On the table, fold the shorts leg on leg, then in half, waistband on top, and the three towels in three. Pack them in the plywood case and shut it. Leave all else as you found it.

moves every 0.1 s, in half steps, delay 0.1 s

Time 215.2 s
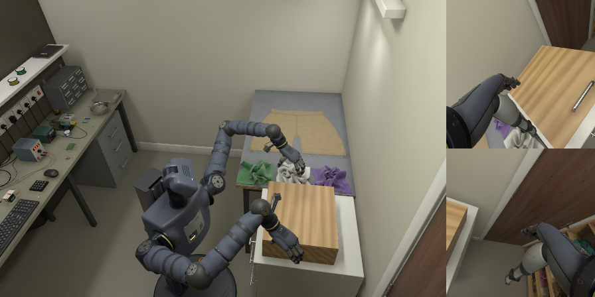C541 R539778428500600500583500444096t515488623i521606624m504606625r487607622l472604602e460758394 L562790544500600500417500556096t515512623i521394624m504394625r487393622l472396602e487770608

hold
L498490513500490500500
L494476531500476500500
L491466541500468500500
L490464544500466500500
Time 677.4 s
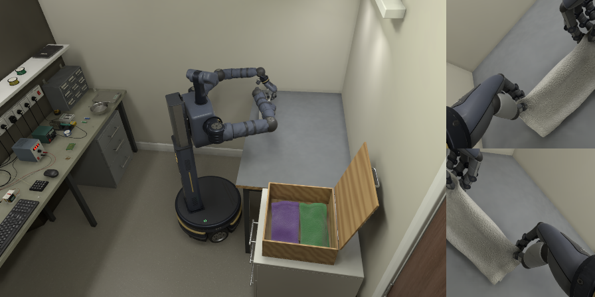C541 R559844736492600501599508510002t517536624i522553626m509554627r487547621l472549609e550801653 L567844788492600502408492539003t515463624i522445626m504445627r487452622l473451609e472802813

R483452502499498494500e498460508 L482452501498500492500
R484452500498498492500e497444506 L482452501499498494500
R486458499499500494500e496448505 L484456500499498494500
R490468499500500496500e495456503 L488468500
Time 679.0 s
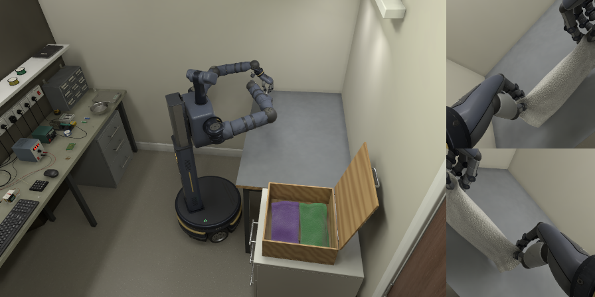C541 R554829736500600500599500510002t517536624i522553626m509554627r487547621l472549609e549786655 L561829788500600500407500538003t515462624i522445626m504445627r487452622l473451609e465798817

hold
hold
hold
hold
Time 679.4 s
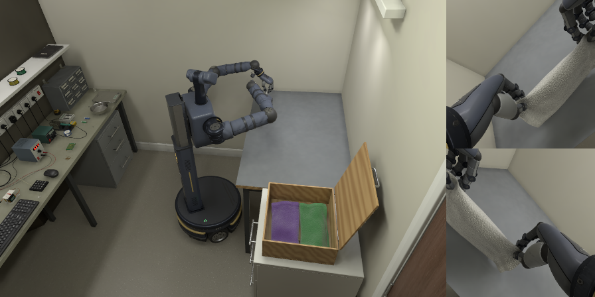C541 R554829736500600500599500510002t517536624i522553626m509554627r487547621l472549609e549786655 L561829788500600500408500538003t515462624i522445626m504445627r487452622l473451609e465798817

hold
hold
hold
hold
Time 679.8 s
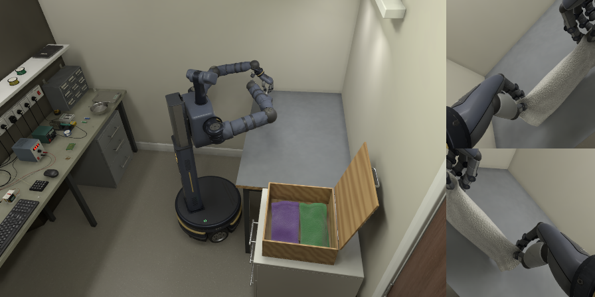C541 R554829736500600500599500510002t517536624i522553626m509554627r487547621l472549609e549786655 L561829788500600500408500538003t515462624i522445626m504445627r487452622l473451609e465798817

R502486492499496498500 L499486494500496500500
R508472485501492497500 L498472488499492498500
R512456475501488497500 L492456477501488497500
R514448467501486497500 L488448470501484497500
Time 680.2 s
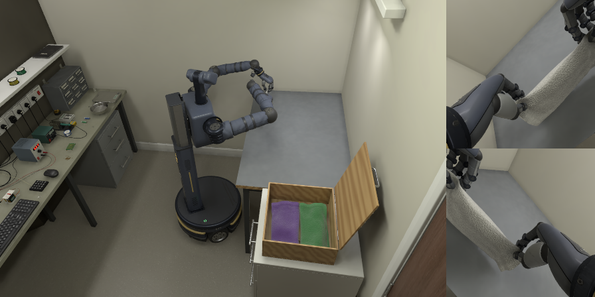C541 R555827735501600500599499513002t517536624i522553626m509554627r487547621l472549609e549785653 L561827787501600500406501535003t515462624i522445626m504445627r487452622l473451609e465797817

R515444465501484497500 L485444467501484497500e494470501
R515448465499482498500 L482448467501484497500
R513452466498482496500 L479452466499480498500
R512456464500480496500 L478456464499478498500
